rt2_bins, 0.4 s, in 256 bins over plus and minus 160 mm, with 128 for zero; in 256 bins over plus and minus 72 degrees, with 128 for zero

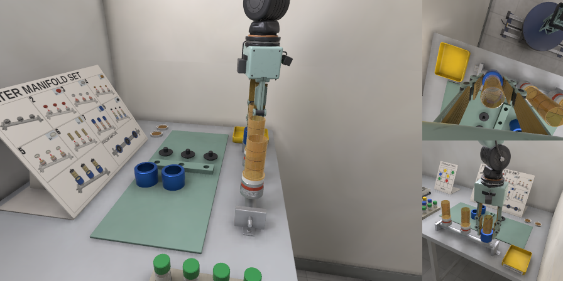R 550 -429 105, 0 0 -100, -17 99 0, 58. Camera 582 267 389, 13 -90 -43, -99 -15 2

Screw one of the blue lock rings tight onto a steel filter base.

0 128 128 128 128 128 114 186
